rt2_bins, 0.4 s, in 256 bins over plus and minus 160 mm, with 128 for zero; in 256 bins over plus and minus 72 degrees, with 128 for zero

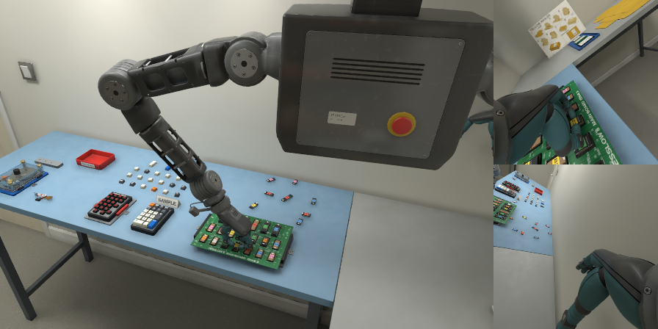R 352 -382 308, 1 -1 -100, 64 77 0, 96, tips 15 -12 123, 21 106 124, 4 106 125, -13 107 122. L 51 281 20, 0 0 -100, 15 99 0, 4, tips 17 -33 107, 18 -60 108, 6 -44 66, -10 -41 59. Base. Camera -721 81 803, 83 19 -52, 23 -97 1

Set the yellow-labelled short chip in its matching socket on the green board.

0 128 128 128 128 128 128 0 128 128 128 128 128 128 128 128 128 128 128 128 128 128 128 128 128 128 243 128 131 129 127 125 129 128 128 128 128 128 128 128 128 128
